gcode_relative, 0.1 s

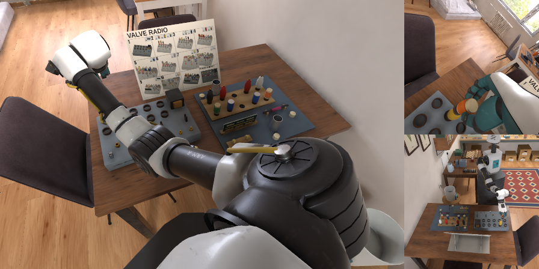R 676 -240 219, 0 0 -100, 98 -20 0, 22, tips 15 26 124, 24 63 125, 6 63 126, -10 43 56, -22 42 51. Base. Head -49 53. Camera 57 -59 698, 37 -46 -81, -75 -66 2

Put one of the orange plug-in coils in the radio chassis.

G91 G1 X6.6 Y9.3 Z-17.4 A-0.1 B0.2 C1.5 S7.6
